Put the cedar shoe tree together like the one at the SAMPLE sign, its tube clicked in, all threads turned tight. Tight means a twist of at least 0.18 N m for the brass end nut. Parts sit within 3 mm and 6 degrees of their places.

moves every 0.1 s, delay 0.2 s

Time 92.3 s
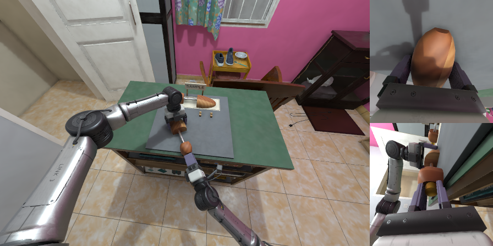C555 R503641303465500594531594512025e577660205 L488645347508597477594500535083e423586304

hold
hold
R501501498500500500515
R502501495
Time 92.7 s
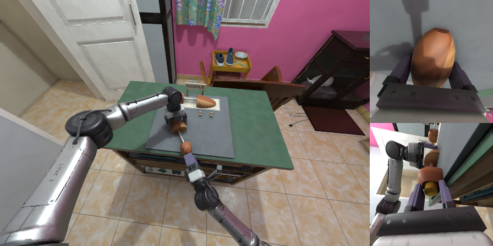C555 R503641303465500594530595512035e577660205 L488645347509597477594500535083e423586304

R503500490 L500503498
R504499484 L500501499
R504498478 L500499500500499500500
R503496475e506498481 L500499500500496500500
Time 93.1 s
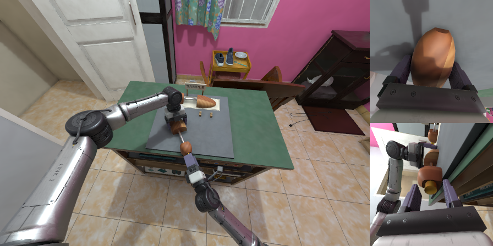C555 R504641300465500594530595512050e578660201 L488645347509597478594500535083e423586304

R500495476e504498483 L500499501500492500500
R498495483 L501499502500487500500
R496496489500500500500 L501499501500484500500
L500500500499482500500
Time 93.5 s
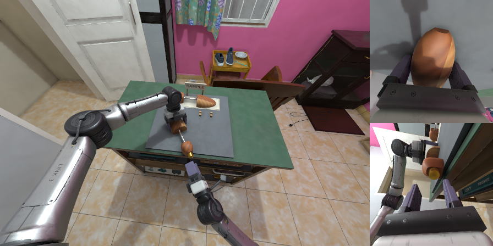C555 R504639289465500594530595512050e580660194 L488644348511597479589500545083e422586304

L500500501499483500500
L500500501500487500500
L501499500500492500511
hold
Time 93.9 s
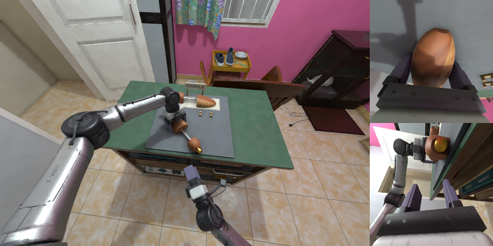C555 R503639288465500594530595511050e579660193 L488644348515597482577500564083e419587304

hold
hold
hold
hold
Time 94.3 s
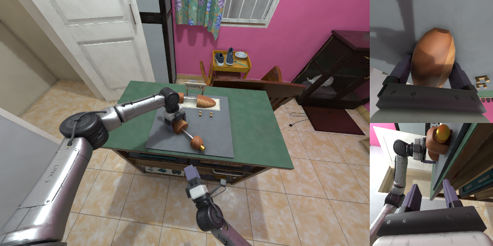C555 R504639288465500594530595511050e579660193 L488644348516597482574500567087e419587304

L500500500
L500497500
L500491500
L500484500
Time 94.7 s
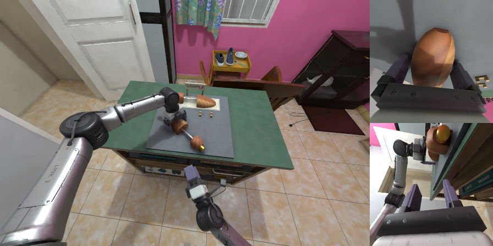C555 R504639288465500594530595511050e579660193 L488644348516597482574500567094e419586304

L499478500e496486501
L497472500e494483501
R500500500 L493470499e491484500
L486469497e484484498
